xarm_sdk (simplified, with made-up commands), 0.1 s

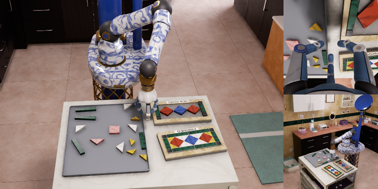R 485 162 900, 0 0 -100, 49 87 0, 42, tips 0 -29 146, 25 14 146, -26 15 146. Base. Camera 1767 32 2001, -79 6 -61, 7 100 1
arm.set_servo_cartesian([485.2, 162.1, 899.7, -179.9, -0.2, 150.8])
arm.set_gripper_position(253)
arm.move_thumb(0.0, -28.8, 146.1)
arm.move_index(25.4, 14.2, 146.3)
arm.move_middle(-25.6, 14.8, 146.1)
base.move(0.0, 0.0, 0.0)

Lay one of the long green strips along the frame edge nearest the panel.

arm.set_servo_cartesian([512.7, 97.6, 899.9, -179.5, 0.0, 149.9])
arm.set_gripper_position(237)
arm.move_thumb(0.0, -27.6, 146.0)
arm.move_index(24.0, 13.7, 146.1)
arm.move_middle(-24.2, 13.9, 145.9)
base.move(-0.1, 0.0, 0.0)
